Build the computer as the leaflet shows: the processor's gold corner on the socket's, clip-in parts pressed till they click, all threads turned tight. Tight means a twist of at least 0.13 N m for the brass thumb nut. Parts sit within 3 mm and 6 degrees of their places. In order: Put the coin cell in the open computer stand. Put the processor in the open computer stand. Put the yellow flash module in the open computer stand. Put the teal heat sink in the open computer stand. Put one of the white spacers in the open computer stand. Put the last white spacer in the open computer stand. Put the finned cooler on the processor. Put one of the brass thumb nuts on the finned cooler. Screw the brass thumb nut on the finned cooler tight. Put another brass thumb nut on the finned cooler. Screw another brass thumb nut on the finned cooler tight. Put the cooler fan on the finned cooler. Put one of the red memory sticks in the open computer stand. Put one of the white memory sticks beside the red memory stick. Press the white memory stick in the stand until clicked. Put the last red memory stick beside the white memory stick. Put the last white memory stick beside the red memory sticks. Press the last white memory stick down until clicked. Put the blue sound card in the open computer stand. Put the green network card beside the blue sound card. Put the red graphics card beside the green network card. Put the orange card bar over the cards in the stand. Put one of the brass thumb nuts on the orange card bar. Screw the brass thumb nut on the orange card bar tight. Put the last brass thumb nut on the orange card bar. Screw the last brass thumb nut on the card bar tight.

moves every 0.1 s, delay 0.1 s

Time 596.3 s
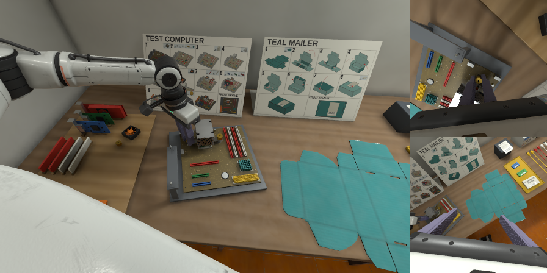C550 R580538277515591540570519431128e625511212 L486623346512599502438506578018e409541320

hold
hold
L499500501500500500510
L499500501500500500506
hold
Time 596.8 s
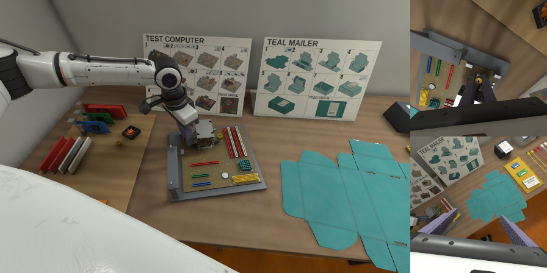C550 R580538277515591540570519431128e625511212 L486623346512599502440505580018e409541320

L499500500
L499494500499492499500
L498483499497479499500e497490499
L498481499495465499500
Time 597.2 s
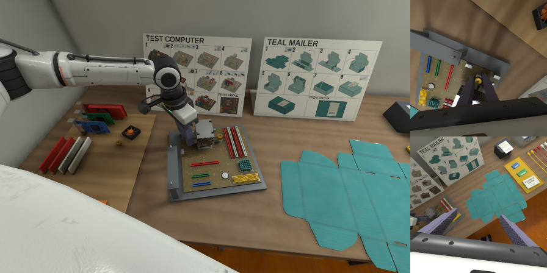C550 R580538277515591540570519431128e625511212 L485621346512599502433507574024e407539319

L499489500494453499500
L500498500494447499500
L500500500493446499500
L500500500493445499500e502500501
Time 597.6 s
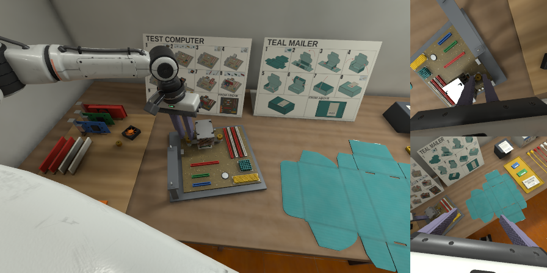C550 R580538277515591540570519431128e625511212 L485617346512599502401512512024e407539319

L500500500493445499500
L500500500493445499500
L500501500493445499500e502499501
L500501500493445499500
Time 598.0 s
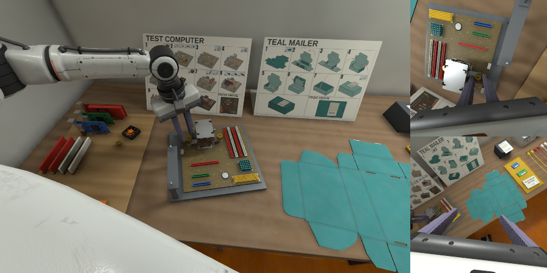C550 R580538277515591540570519431128e625511212 L485617346512599502425510435024e407539319

L500500500494446499500
L500500500494445499500
L500500500493445499500e502499501
L500500500493445499500
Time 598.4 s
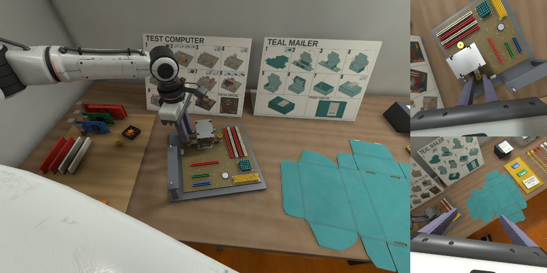C550 R580538277515591540570519431128e625511212 L485617346512599502497503400024e407539319

L500499500493445499500
L500500500493445499500
L500500500493445499500e500501500
L500500500493446498500
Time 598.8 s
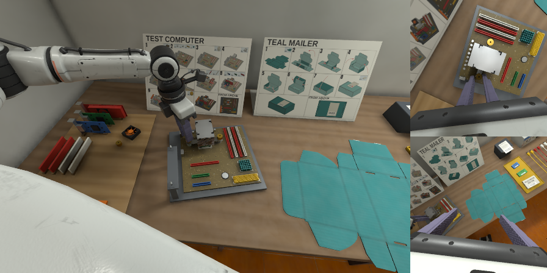C550 R580538277515591540570519431128e625511212 L485617346512599502571493430024e407540319

L500500500494446498500e500498500
L500500500494445499500
L500500500493445499500
L500500500493445499500
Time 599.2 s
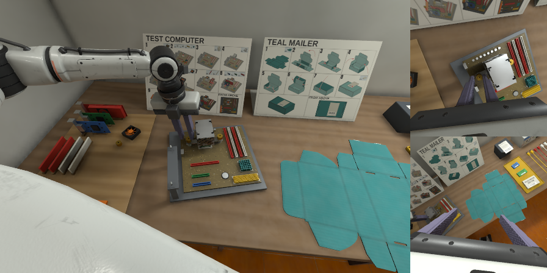C550 R580538277515591540570519431128e625511212 L485617346512599502599488505024e407540319

L500500500493445499500
L500500500493445498500e500498500
L500501500494445499500
L501506500494450499500
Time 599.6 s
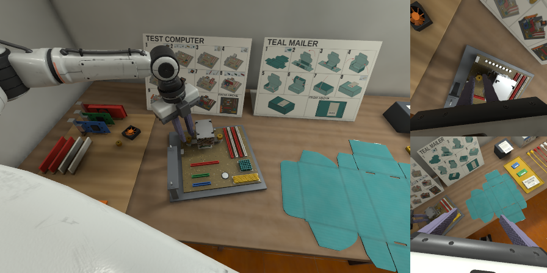C550 R580538277515591540570519431128e625511212 L485617346512599502563491578024e407540319

L502517500495458499500
L502519501497471499500
L501511500498487499500
L500502500500497500494
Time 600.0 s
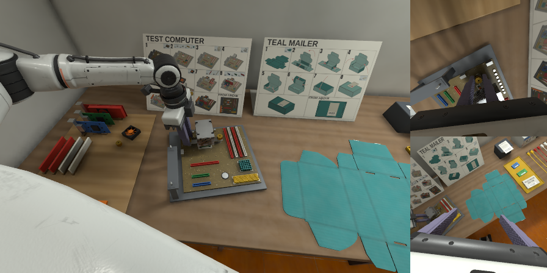C550 R580538277515591540570519431128e625511212 L486623346512599502516496599024e408543319

hold
hold
hold
L500500500500500500494
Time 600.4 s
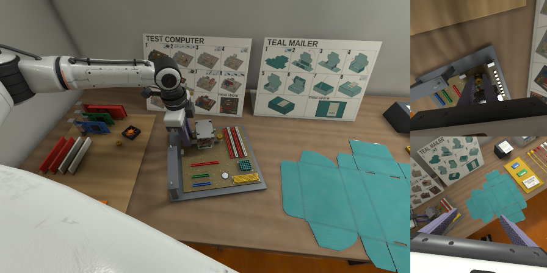C550 R580538277515591540570519431128e625511212 L486623346512599502513496599019e408543319

hold
L500500500501513500494
L500500500504535500500e499496500
L500500500507550501500
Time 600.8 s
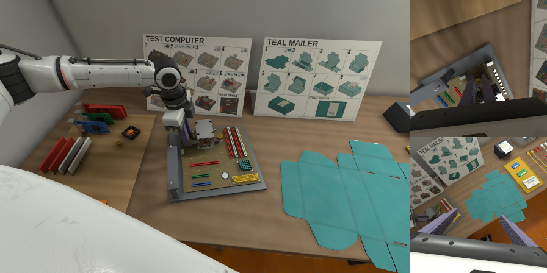C550 R580538277515591540570519431128e625511212 L486623346512599500536495593018e408542319

L500500500508555501500
L500500500508556501500
L500500499508557500500e497496499
L500500499508557500500
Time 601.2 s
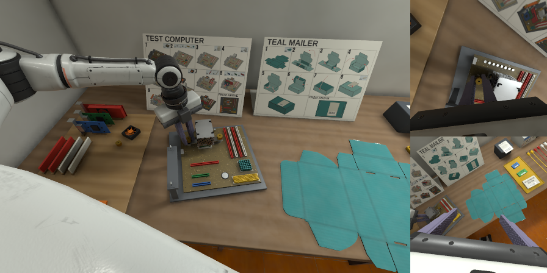C550 R580538277515591540570519431128e625511212 L486623346511599501589489545019e409542319

L499500499508556501500
L499500499507556501500
L498500499507556501500
L498500499507556501500e498498499
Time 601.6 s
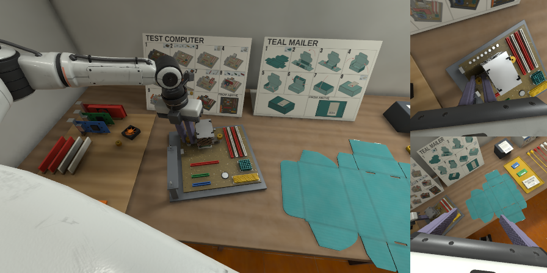C550 R580538277515591540570519431128e625511212 L486623346512599502588491453019e409541319

L498500499506556501500
L497500499506556501500
L497500499507556501500e500498500
L497500500507556502500
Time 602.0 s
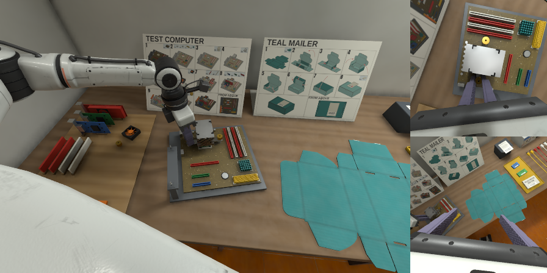C550 R580538277515591540570519431128e625511212 L486623346513599502533497406018e408542319

L497500500507556502500
L497500501508556502500e499496500
L497500501509556502500
L497500501510556501500
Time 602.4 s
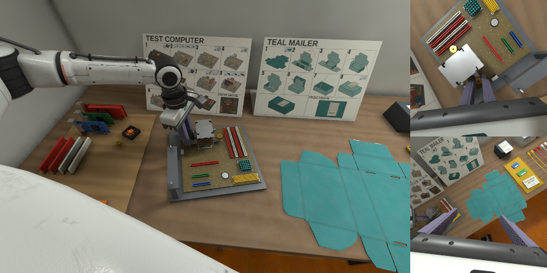C550 R580538277515591540570519431128e625511212 L486623345513599500452506412018e409540320

L497499501509556501500
L497499502509556501500e498498499
L498499502508556501500
L498499502508556500500
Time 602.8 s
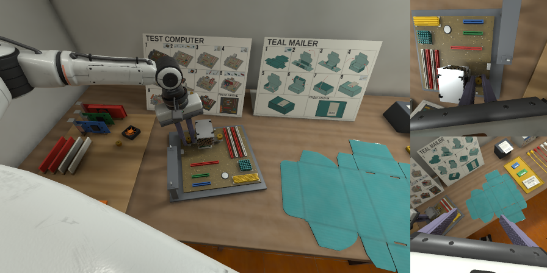C550 R580538277515591540570519431128e625511212 L486624345511599501401511489019e409540320

L498499502508556500500e498498499
L498499502508556500500
L499499502507556500500
L499499501506543500500e497496499
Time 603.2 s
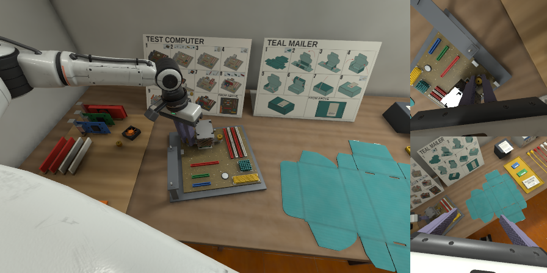C550 R580539277515591540570519431128e625511212 L486624346512599501426508567018e409540320

L499499501503521500500
hold
hold
L499499501
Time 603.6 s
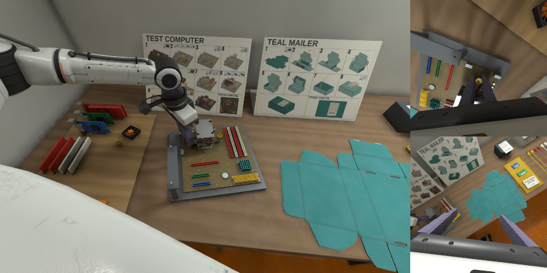C550 R580538277515591540570519431128e625511212 L486623346512599502440505580018e409538320

L499499501500499500510
L499499501500499499506
hold
hold
L499494500499492500500
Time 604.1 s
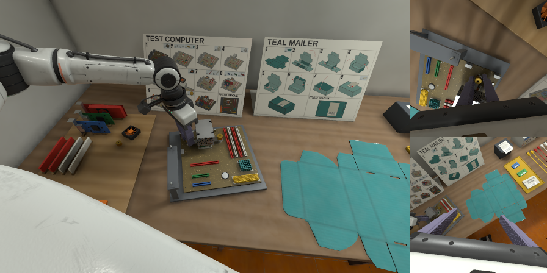C550 R580538277515591540570519431128e625511212 L486623346512599502440506580024e409538320

L498483500497479500500
L498481499495464499500
L499489499494453499500
L500497500494448499500
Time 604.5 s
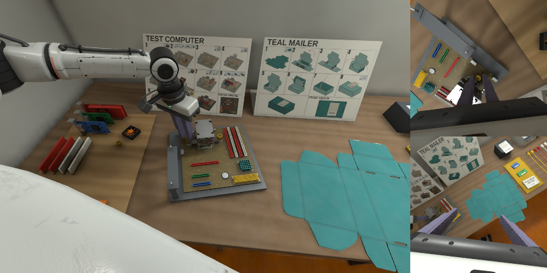C550 R580538277515591540570519431128e625511212 L485617346513599502410511541024e407537319

L500501500493446499500e502499501
L500501500493445499500
L500500500493445499500
L500500500493445499500
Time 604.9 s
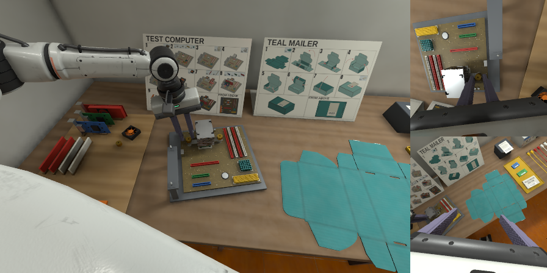C550 R580538277515591540570519431128e625511212 L485617346512599502409512461024e407538319

L500500500493445499500e502499501
L500500501494445499500
L500500500494445499500
L500501499493445499500e502500501
